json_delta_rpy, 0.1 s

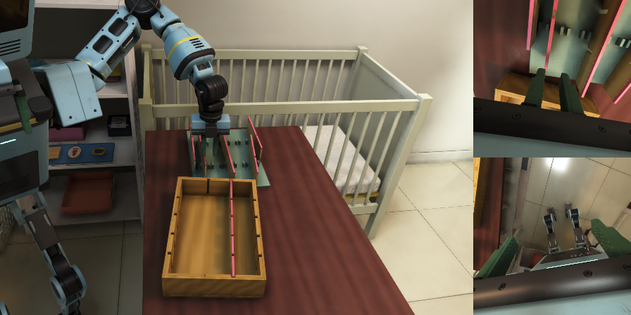R 365 21 404, 0 0 -100, 0 -100 0, 110. L 291 561 113, 2 -1 -100, 56 83 0, 22. Base. Camera 1026 -36 772, -58 57 -58, 66 75 7

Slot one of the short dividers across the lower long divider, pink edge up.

{"left": {"position": {"x": -20.1, "y": 9.4, "z": -1.6}, "rotation": {"roll": 0.2, "pitch": 0.1, "yaw": 0.4}}}
